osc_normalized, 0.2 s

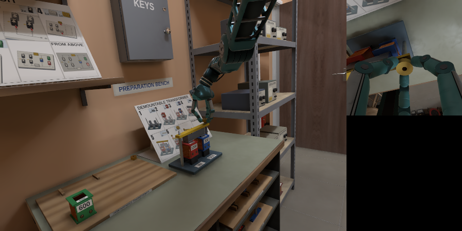R 479 -381 996, 0 0 -100, -79 -61 0, 27, tips 0 -20 153, 19 11 153, -19 11 152. Base. Camera 30 383 1203, 63 -75 -20, -78 -62 -11

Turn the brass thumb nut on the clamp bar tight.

[0.002, -0.002, -0.002, -0.001, -0.002, -0.321, 0.85, 0.000, -0.007, -0.004, 0.005, 0.002, -0.004, -0.007, -0.001, -0.005, 0.000, 0.000, 0.000]
